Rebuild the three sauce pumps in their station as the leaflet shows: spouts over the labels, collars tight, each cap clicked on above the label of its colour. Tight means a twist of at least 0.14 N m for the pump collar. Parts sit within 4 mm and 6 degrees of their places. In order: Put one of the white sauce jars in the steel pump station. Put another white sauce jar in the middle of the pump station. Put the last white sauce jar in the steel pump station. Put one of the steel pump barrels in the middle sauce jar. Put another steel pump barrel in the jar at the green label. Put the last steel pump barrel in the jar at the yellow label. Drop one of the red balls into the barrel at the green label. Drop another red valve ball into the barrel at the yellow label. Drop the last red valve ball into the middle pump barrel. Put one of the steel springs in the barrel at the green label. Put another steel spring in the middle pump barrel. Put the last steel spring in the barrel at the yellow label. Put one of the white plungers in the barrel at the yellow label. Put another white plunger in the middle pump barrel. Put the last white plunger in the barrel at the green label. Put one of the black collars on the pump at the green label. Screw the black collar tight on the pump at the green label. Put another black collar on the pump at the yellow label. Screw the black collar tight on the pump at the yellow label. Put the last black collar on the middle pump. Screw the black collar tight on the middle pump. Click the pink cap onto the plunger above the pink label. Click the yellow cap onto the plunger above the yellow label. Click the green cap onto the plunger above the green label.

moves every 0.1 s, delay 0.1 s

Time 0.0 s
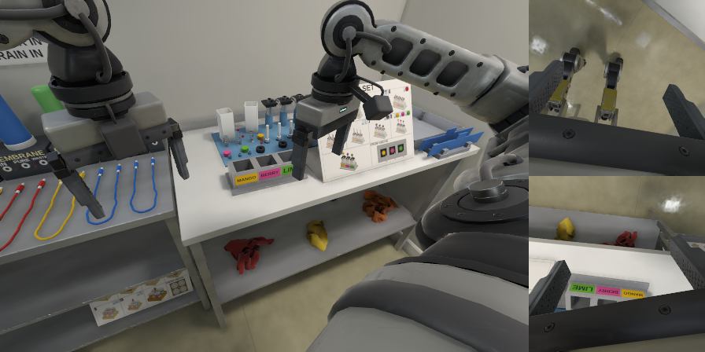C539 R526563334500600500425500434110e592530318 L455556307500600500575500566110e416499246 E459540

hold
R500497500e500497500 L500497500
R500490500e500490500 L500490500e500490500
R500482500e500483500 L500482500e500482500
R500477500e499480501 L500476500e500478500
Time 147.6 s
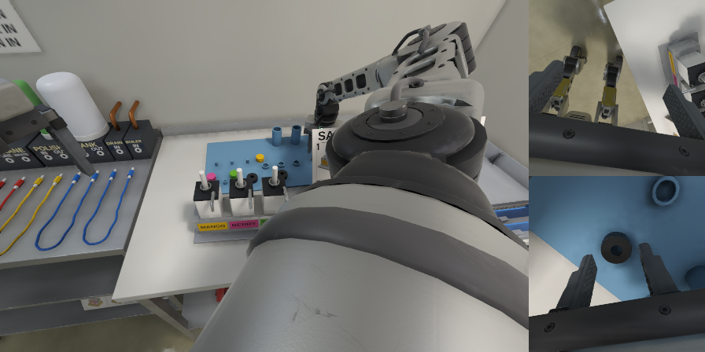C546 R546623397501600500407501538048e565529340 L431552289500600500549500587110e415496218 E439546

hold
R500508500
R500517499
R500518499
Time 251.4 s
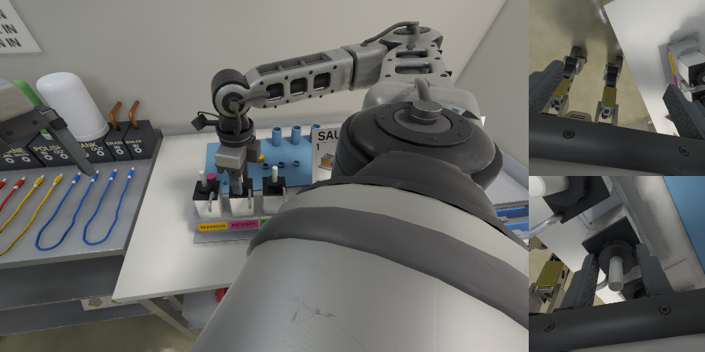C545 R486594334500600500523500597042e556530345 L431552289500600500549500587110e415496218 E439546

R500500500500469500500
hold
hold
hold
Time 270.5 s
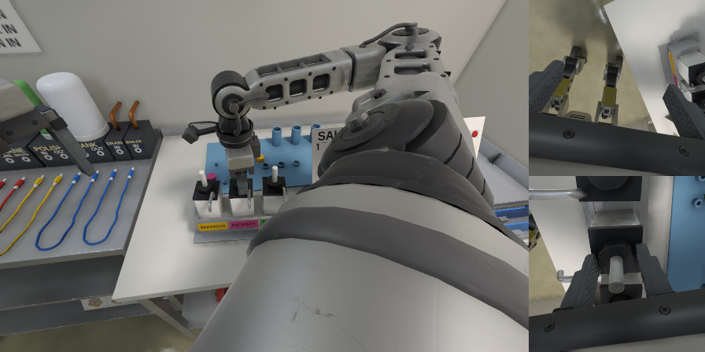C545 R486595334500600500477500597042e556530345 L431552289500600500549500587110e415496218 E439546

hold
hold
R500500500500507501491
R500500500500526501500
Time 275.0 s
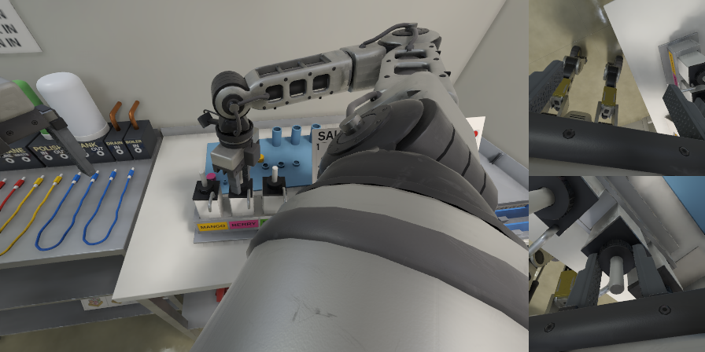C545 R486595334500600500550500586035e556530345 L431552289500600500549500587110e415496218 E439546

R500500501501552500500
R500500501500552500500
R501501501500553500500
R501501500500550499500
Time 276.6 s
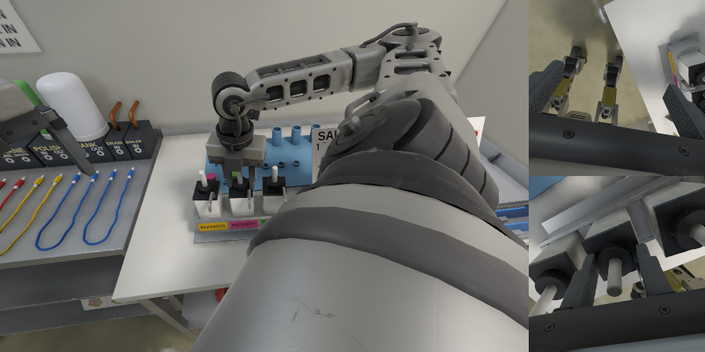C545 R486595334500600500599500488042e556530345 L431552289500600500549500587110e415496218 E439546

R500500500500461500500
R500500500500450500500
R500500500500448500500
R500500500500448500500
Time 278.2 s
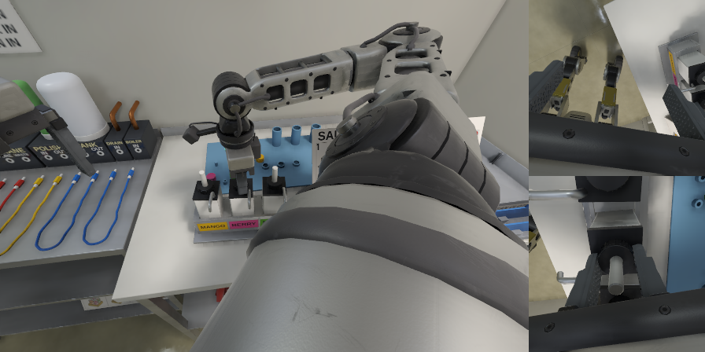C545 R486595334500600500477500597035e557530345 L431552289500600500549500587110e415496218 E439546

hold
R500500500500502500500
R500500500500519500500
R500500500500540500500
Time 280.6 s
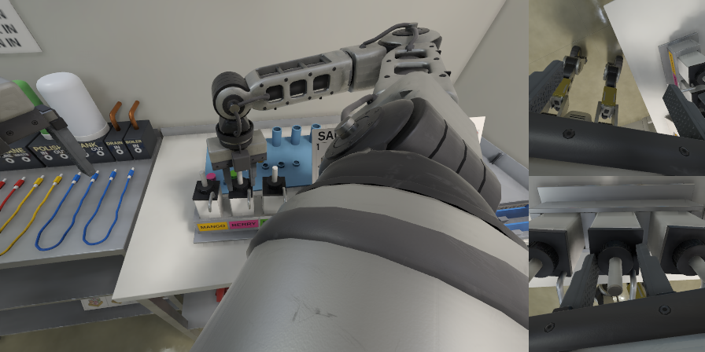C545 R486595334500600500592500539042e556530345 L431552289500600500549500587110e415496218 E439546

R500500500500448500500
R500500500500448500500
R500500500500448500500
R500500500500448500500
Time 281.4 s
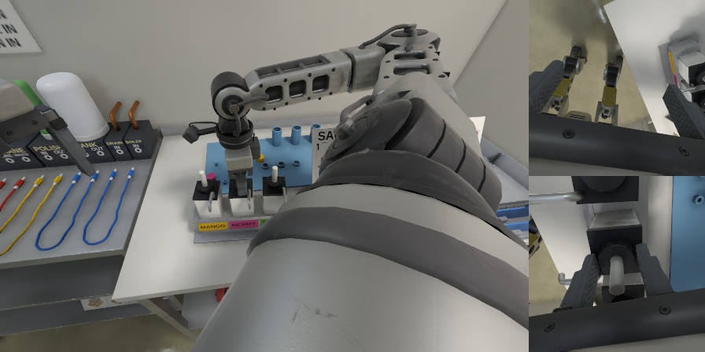C545 R486595334500600500478500598042e556531345 L431552289500600500549500587110e415496218 E439546

hold
R500500500500500500485
hold
hold
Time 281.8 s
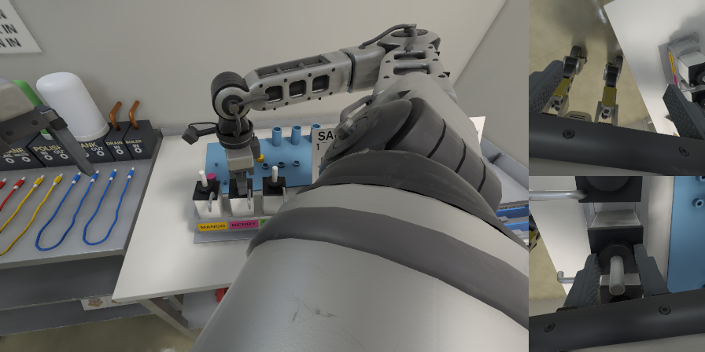C545 R486595334500600500477500597034e556531345 L431552289500600500549500587110e415496218 E439546

hold
R500500500500505500500
R500500500500523500491
R500500500500542501500
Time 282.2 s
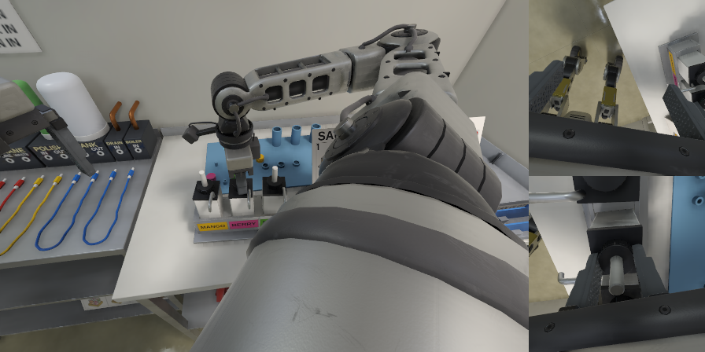C545 R486595334500600500483500599034e556531345 L431552289500600500549500587110e415496218 E439546

R500500500500551501500
R500500500500552500500
R500501500500552500500
R500501501501552500500
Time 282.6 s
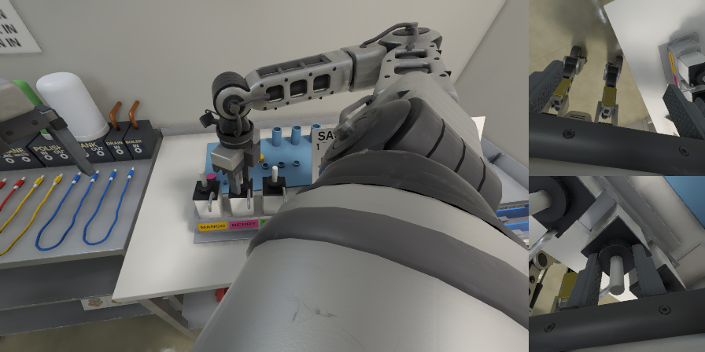C545 R486595334500600500553500585034e556530345 L431552289500600500549500587110e415496218 E439546

R500500501501553500500
R500500501500553500500
R501500501500553500500
R501500501501548499500
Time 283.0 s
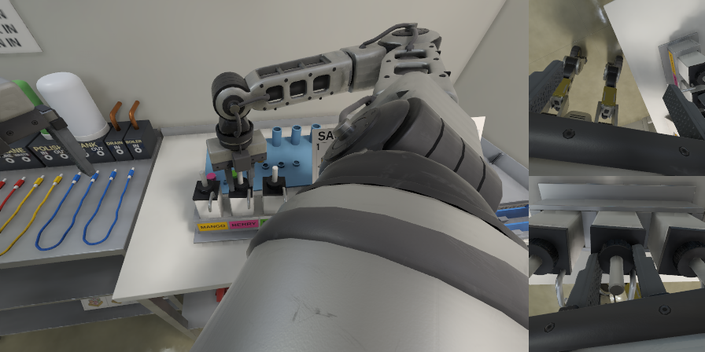C545 R485595334500600500597501524034e556530345 L431552289500600500549500587110e415496218 E439546

R501501501501530499500
hold
R502501501500503500500
hold
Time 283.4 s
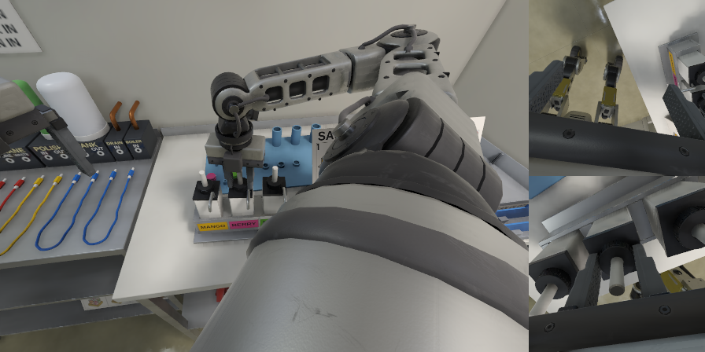C545 R485595334500600500599500489035e556531345 L431552289500600500549500587110e415496218 E439546

hold
R501501500500506499500
R501501500500510499500
R502500500500508500500
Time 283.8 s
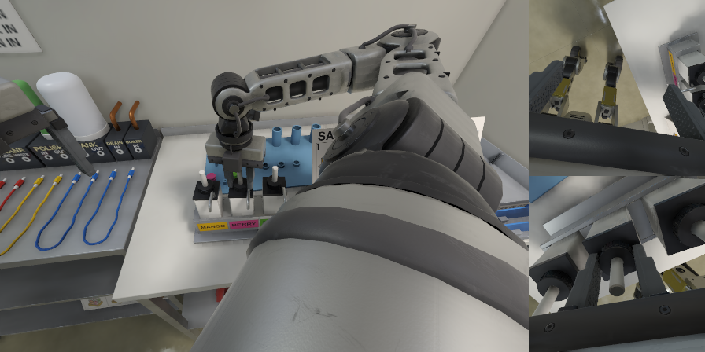C545 R485595334500600500599500483035e556531345 L431552289500600500549500587110e415496218 E439546

hold
hold
hold
R501501500500505499500
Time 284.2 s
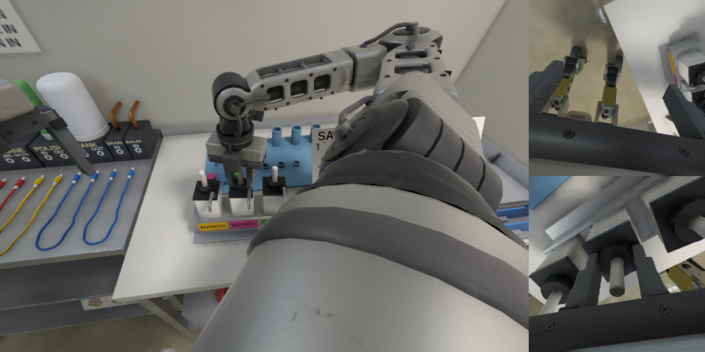C545 R486595334499600501598501478035e557530345 L431552289500600500549500587110e415496218 E439546

R500501500500510499500
R500501500499508499500
hold
R501500500500502500500
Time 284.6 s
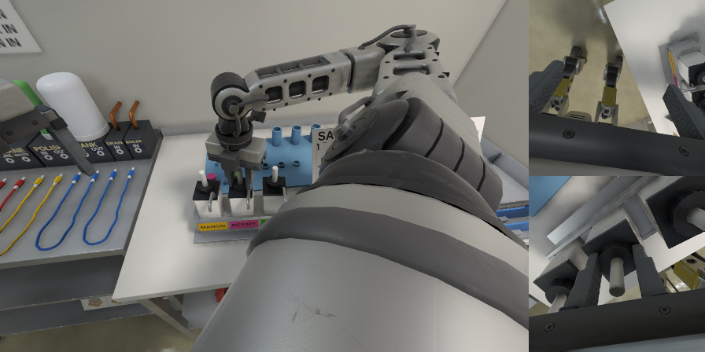C545 R485595334500600500595500470035e556531345 L431552289500600500549500587110e415496218 E439546

hold
hold
R501500500500501500510
R501500500500501500508
hold
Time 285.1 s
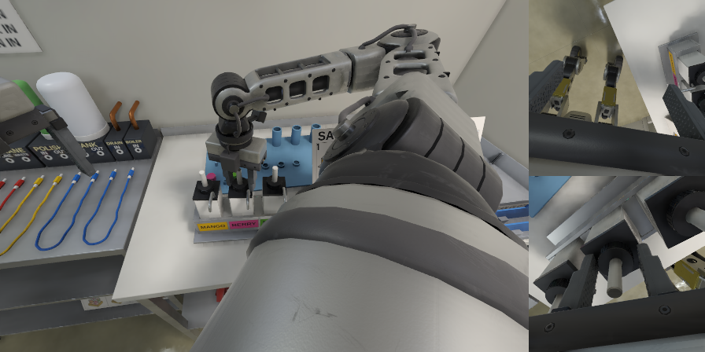C545 R486595334500600500595500469044e556531345 L431552289500600500549500587110e415496218 E439546

R500500500
R500500500500497500500
R500500500500478500500
R500500500500457500500
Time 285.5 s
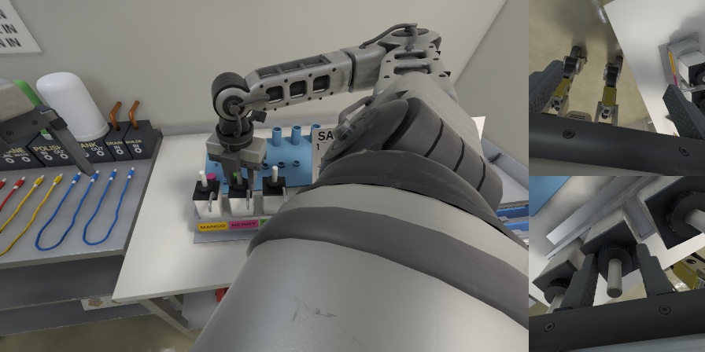C545 R486595334500600500597500474042e556531345 L431552289500600500549500587110e415496218 E439546

R500500500500446500500
R500500500500448500500
R500500500500467500500
R500500500500488500500
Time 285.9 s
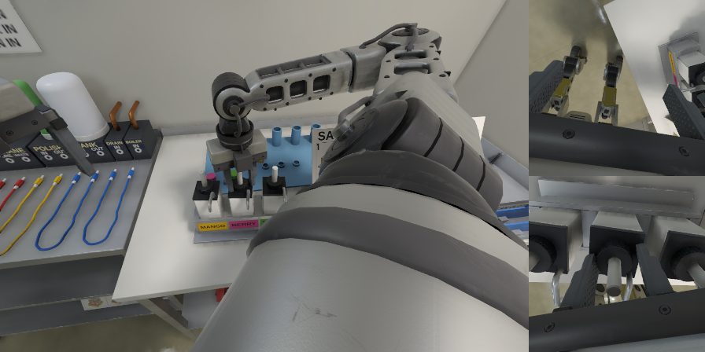C545 R486595334500600500590500544042e556530345 L431552289500600500549500587110e415496218 E439546

R500500500500498500500
hold
R500500500500500500485
hold
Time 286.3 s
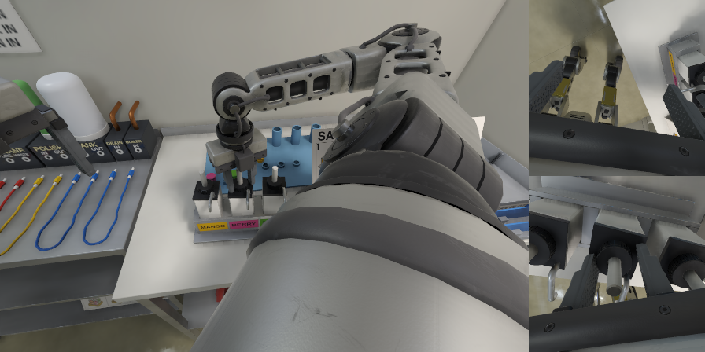C545 R486595334500600500588500548042e556530345 L431552289500600500549500587110e415496218 E439546

hold
hold
R500500500500504500500
R500500500500523500490
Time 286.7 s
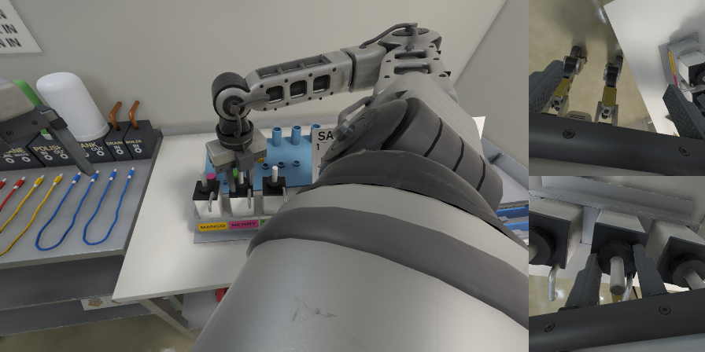C545 R486595334500600500588500548035e556530345 L431552289500600500549500587110e415496218 E439546

R501500500500539500500
R501500501500531500500
hold
R501500501500504499490
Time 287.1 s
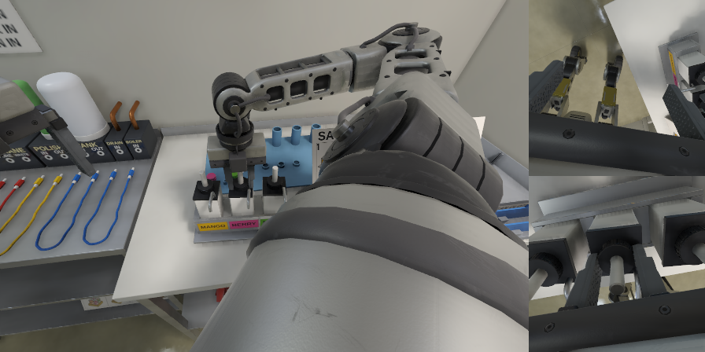C545 R485595334499600500599501512035e557530345 L431552289500600500549500587110e415496218 E439546

R501500501500502499490
hold
R501500501500501500510
R501500501500501500507
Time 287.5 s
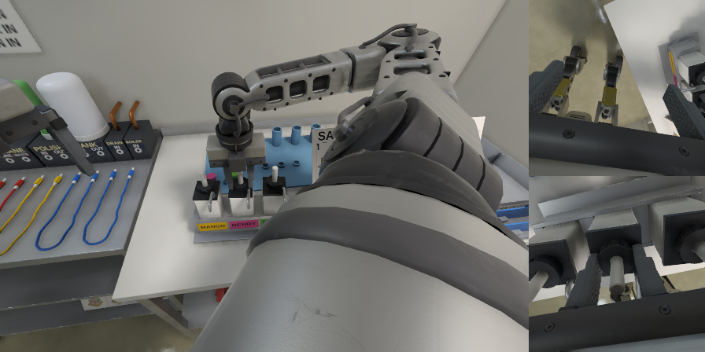C545 R485595334500600500599500511035e556531345 L431552289500600500549500587110e415496218 E439546

hold
hold
hold
hold
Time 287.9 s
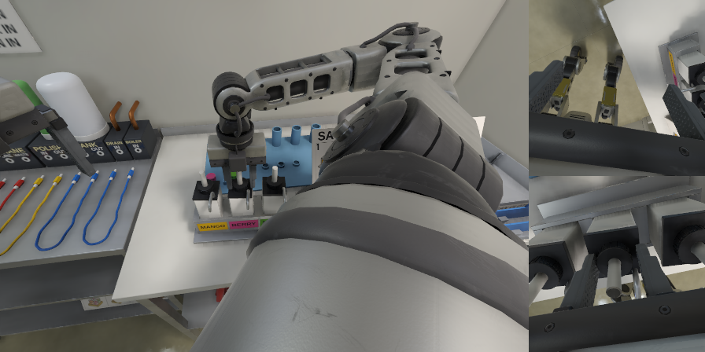C545 R486595334500600500599500510042e556530345 L431552289500600500549500587110e415496218 E439546

R500493500
R499486502500499499500
R492480510500493498500
R484479520498486498500e482519507
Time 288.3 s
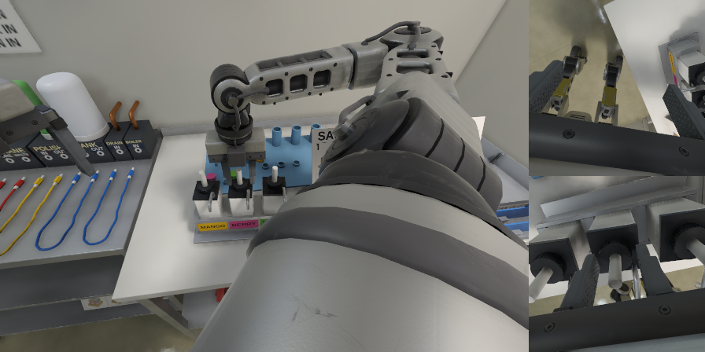C545 R485591335501600500599499512042e556530345 L431552289500600500549500587110e415496218 E439546

R475484532498485498500e471525509
R470490539498486498500e463530509
R468495541498486497500e456528508
R468498541498484497500
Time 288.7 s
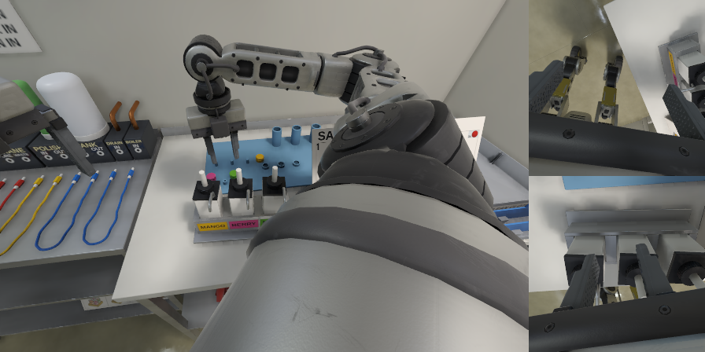C545 R474585349504600497594497533042e546540348 L431552289500600500549500587110e415496218 E439546

R471505537497483498500e459512504
R475513533497482498500e464506502
R478522530498482498500
R481531526497482498500
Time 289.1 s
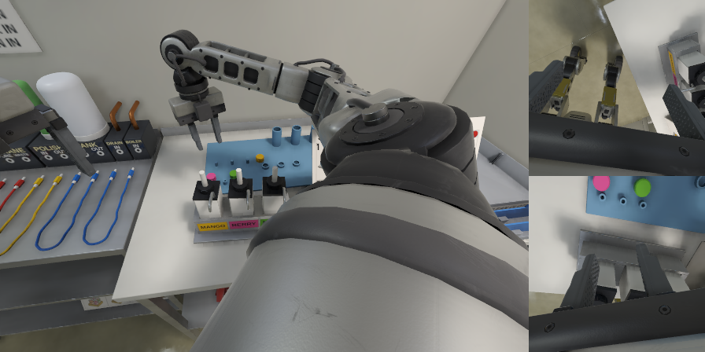C545 R462588364509599493583496556042e528547350 L431552289500600500549500587110e415496218 E439546

R485541520497482498500
R489548516497482499500
R493552511497484499500
R496552507497486499500
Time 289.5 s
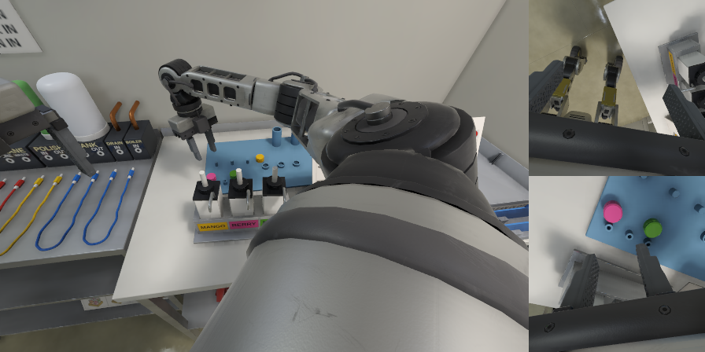C545 R456605372514599490566498576042e516551348 L431552289500600500549500587110e415496218 E439546

R498545504498489499500
R500534502499492500500
R501519500500496500500
R501507500
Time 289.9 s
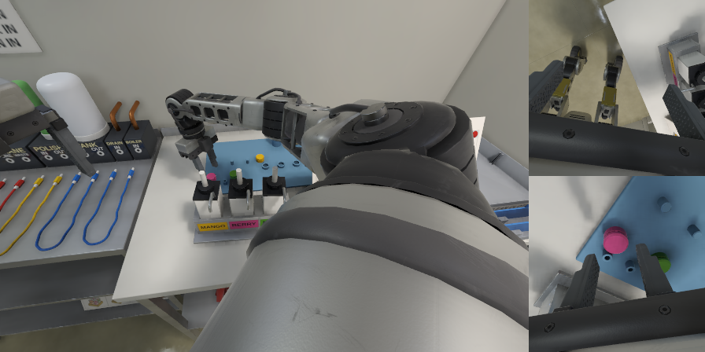C545 R456622373517598489554500584042e509557345 L431552289500600500549500587110e415496218 E439546

hold
hold
R500509500
R500518499
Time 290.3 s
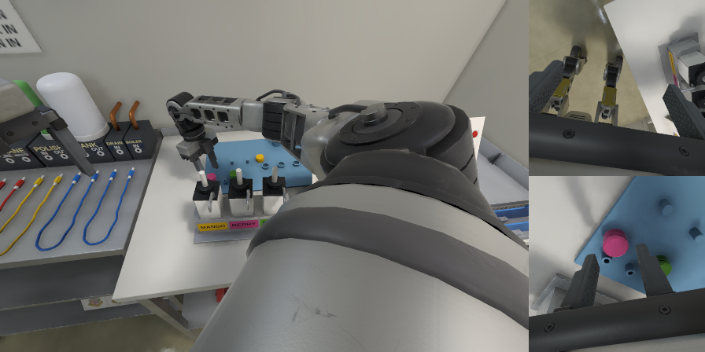C545 R456623373517598489554500584042e509558345 L431552289500600500549500587110e415496218 E439546

R500519498
R500514500
R501508500
hold
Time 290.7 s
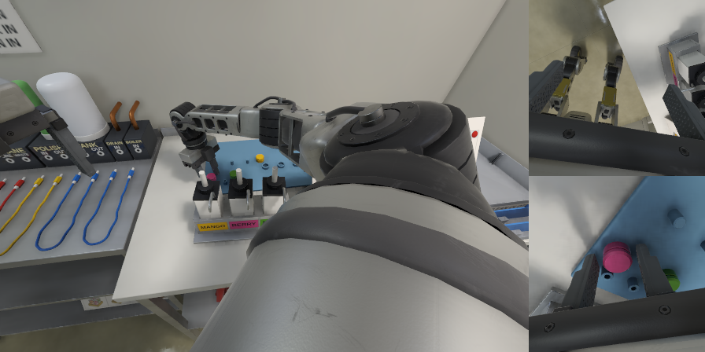C545 R456630373517598489554500584042e507560343 L431552289500600500549500587110e415496218 E439546

hold
hold
R500500500500500500460
R500500500500500500460
R500500500500500500466
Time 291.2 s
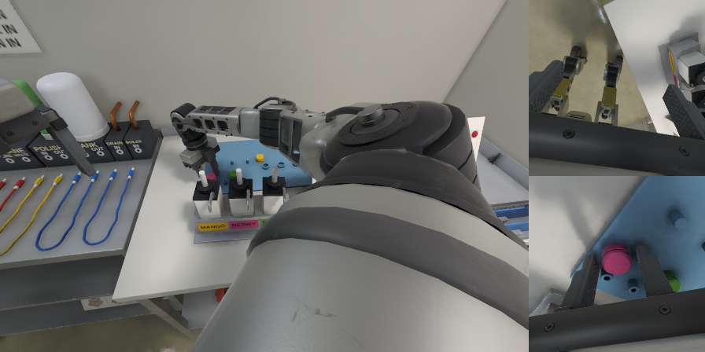C545 R456630373517598490554500584034e507560343 L431552289500600500549500587110e415496218 E439546

hold
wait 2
R500493500
R500483500
R500469499
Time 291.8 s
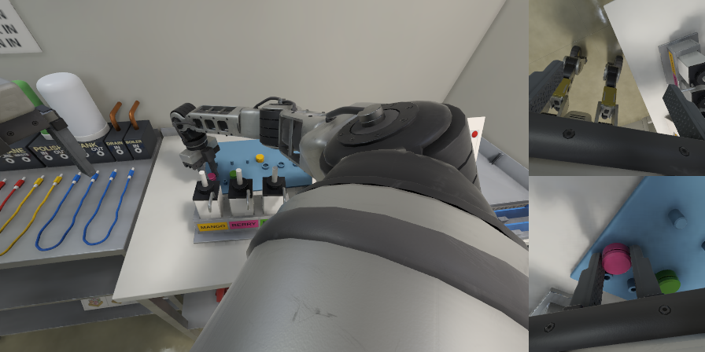C545 R456629373517598490554500584029e508560344 L431552289500600500549500587110e415496218 E439546

R502457496
R506450492
R510450488
R514453482
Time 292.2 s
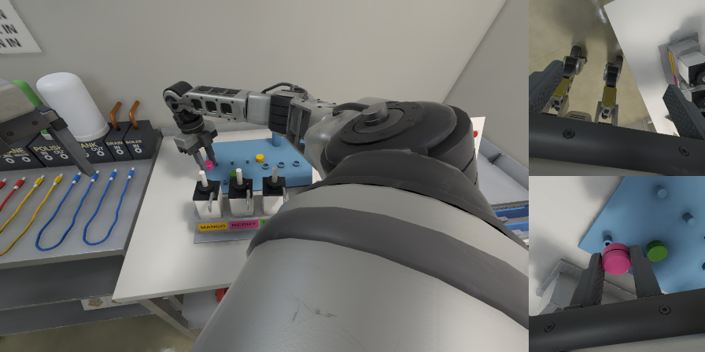C545 R457613371517598490554500584029e514554347 L431552289500600500549500587110e415496218 E439546

R518455477499500500500
R522460473e529481506
R524464469e530482504
R526469465e530483502
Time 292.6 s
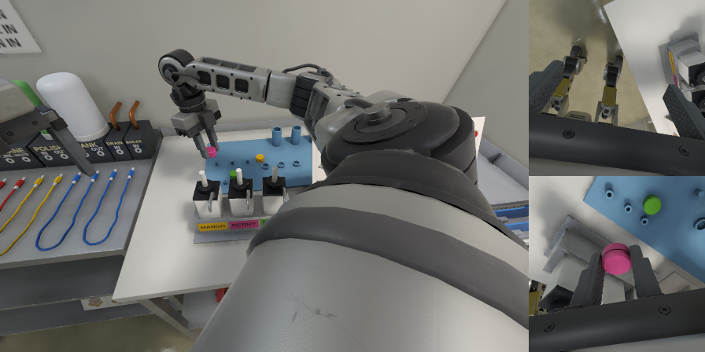C545 R464593362516598490553500585029e525547350 L431552289500600500549500587110e415496218 E439546

R528472463
R529474463
R529475462
R528480463
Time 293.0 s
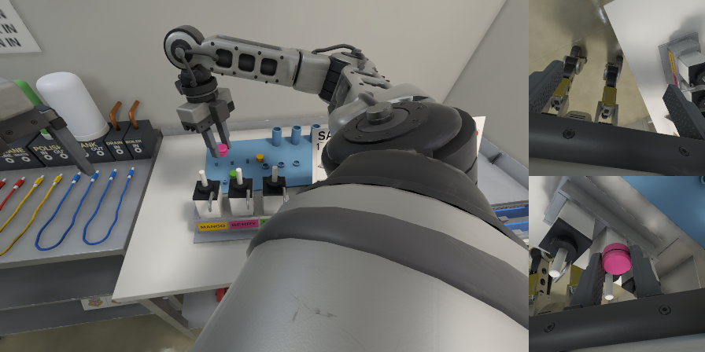C545 R474582349516598490553499584029e538540350 L431552289500600500549500587110e415496218 E439546

R525486467
R515493479
hold
hold
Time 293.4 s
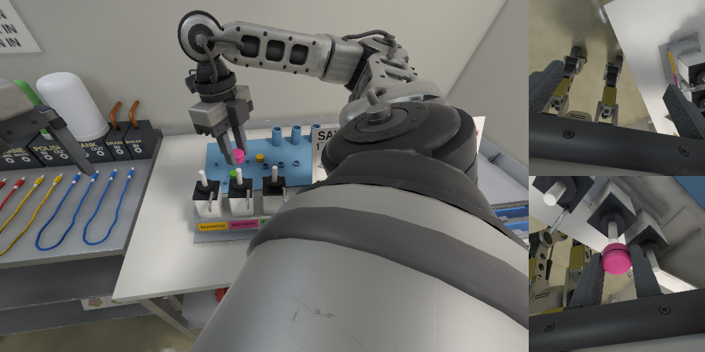C545 R486574334516598490554499584029e547534349 L431552289500600500549500587110e415496218 E439546

hold
R499511500499500498500
R499521500498499497500
R499521500
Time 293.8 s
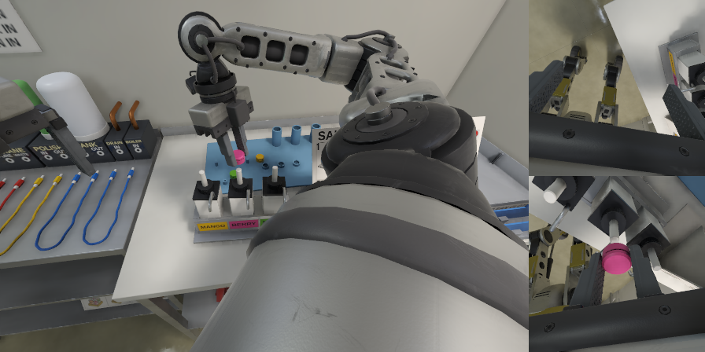C545 R486576334518598489554500584029e546535349 L431552289500600500549500587110e415496218 E439546

R499514500
R500510500
R500510500
R500509500
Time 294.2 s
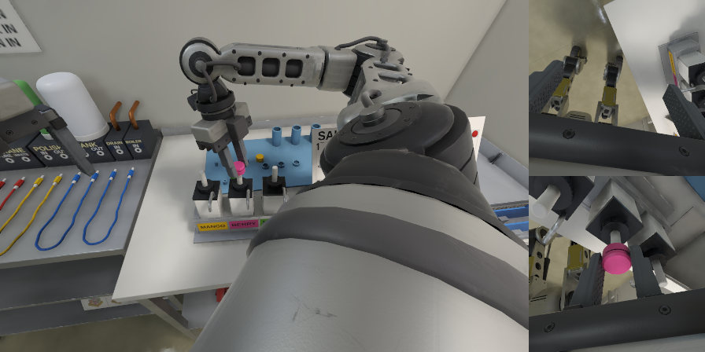C545 R485583334519597488553500585029e546537349 L431552289500600500549500587110e415496218 E439546

R500510500
R500511500
R500509500
R501505500
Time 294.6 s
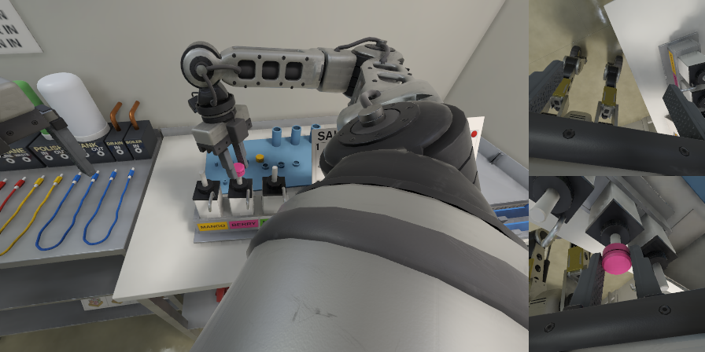C545 R485584334519597488553500585029e546537349 L431552289500600500549500587110e415496219 E439546

R501501500
hold
R500501500
hold
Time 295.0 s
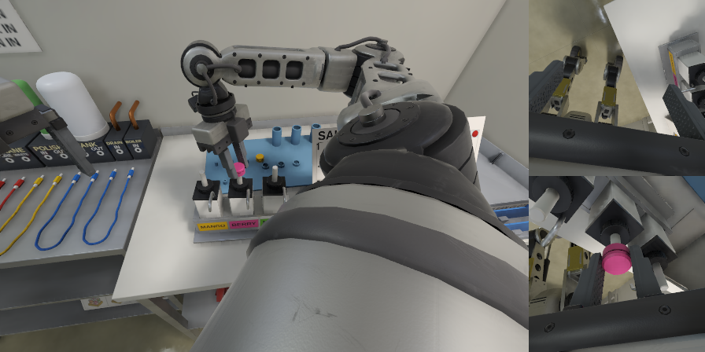C545 R485583334519597488553500585029e546537349 L431552289500600500549500587110e415496218 E439546

hold
R500501500500500500513
hold
hold
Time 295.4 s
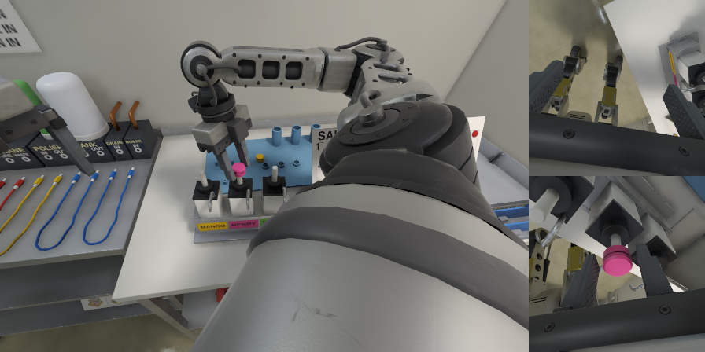C545 R485584334519597488553500585042e546537349 L431552289500600500549500587110e415496218 E439546

hold
hold
hold
R500492500
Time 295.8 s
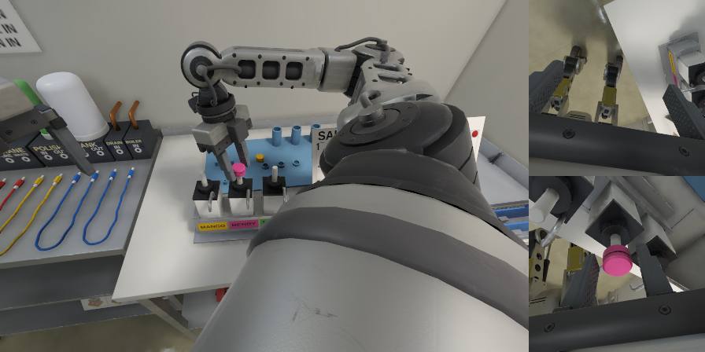C545 R485584334519597488553500585042e546537349 L431552289500600500549500587110e415496218 E439546

R500485502
R502480514501500502500
R504479525502500504500
R504486520
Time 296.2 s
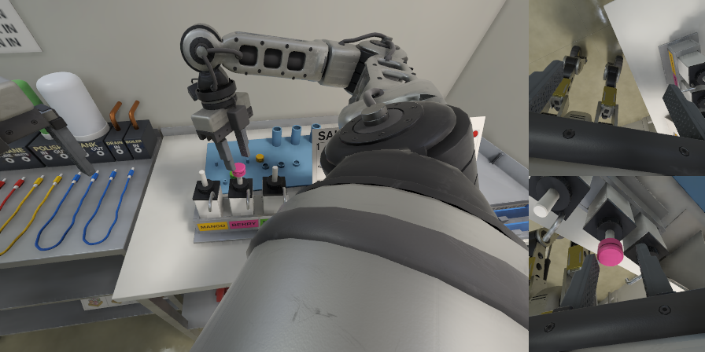C545 R486577338517598489553500585042e547535349 L431552289500600500549500587110e415496218 E439546

R501495508501500501500
hold
hold
hold
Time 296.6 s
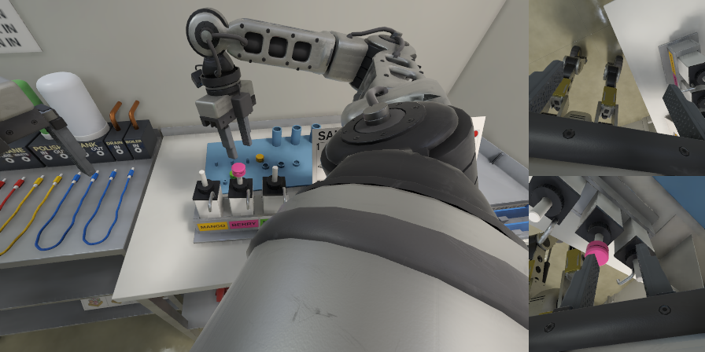C545 R486575342515598490553500585042e549534348 L431552289500600500549500587110e415496218 E439546

Re500496501
hold
Re502494500
hold
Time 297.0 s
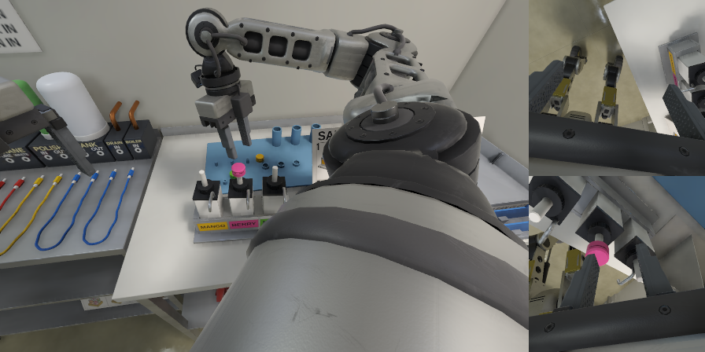C545 R486575341515598490553500585042e549533348 L431552289500600500549500587110e415496218 E439546

Re501492500 Le501499500
hold
Re501493500 Le501500500
hold
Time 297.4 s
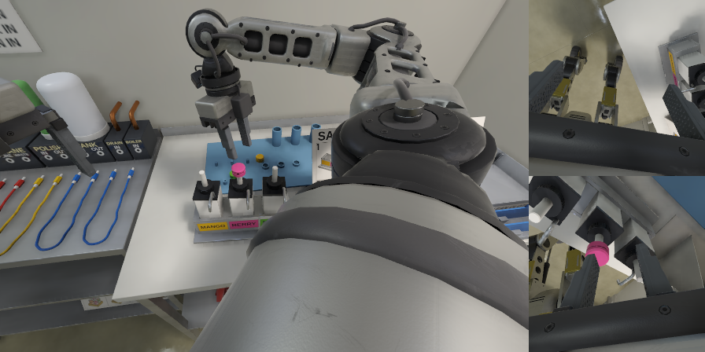C545 R486575341515598490553500585042e549530348 L431552289500600500549500587110e415495218 E439546

hold
Re500494500 Le500500500
hold
hold
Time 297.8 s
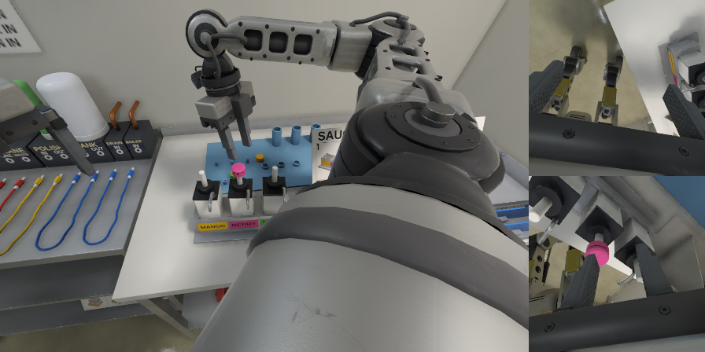C545 R486575341516598490553500585042e549528348 L431552289500600500549500587110e415495218 E439546

Re500494500 Le500500500
hold
Re500494499
hold
